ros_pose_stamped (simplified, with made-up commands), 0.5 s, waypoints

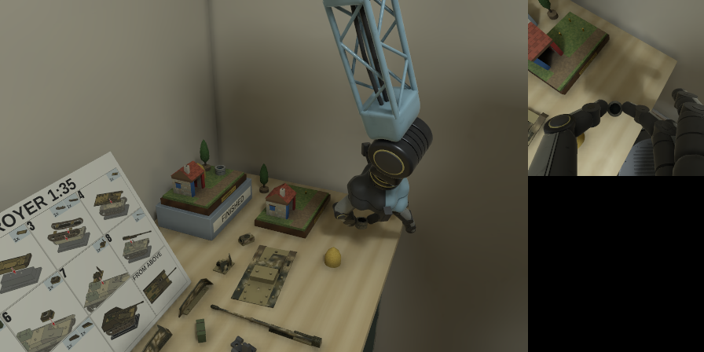R 485 299 66, 52 -3 -85, -5 -100 1, 22, tips 0 -25 175, 30 100 174, 0 20 178, -30 100 174. Camera -302 631 610, 88 -13 -47, -15 -99 -1
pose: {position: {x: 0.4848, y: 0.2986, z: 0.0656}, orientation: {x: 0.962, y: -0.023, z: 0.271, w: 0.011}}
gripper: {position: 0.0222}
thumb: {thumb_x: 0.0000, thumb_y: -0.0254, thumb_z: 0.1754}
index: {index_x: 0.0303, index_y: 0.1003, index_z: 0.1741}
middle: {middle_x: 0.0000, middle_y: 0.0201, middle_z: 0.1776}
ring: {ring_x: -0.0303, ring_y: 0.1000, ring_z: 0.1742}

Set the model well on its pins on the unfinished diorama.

pose: {position: {x: 0.5741, y: 0.3363, z: 0.0863}, orientation: {x: 0.959, y: -0.080, z: 0.270, w: 0.027}}
gripper: {position: 0.0072}
thumb: {thumb_x: 0.0000, thumb_y: -0.0214, thumb_z: 0.1743}
index: {index_x: 0.0303, index_y: 0.1013, index_z: 0.1731}
middle: {middle_x: 0.0000, middle_y: 0.0133, middle_z: 0.1755}
ring: {ring_x: -0.0303, ring_y: 0.1010, ring_z: 0.1732}
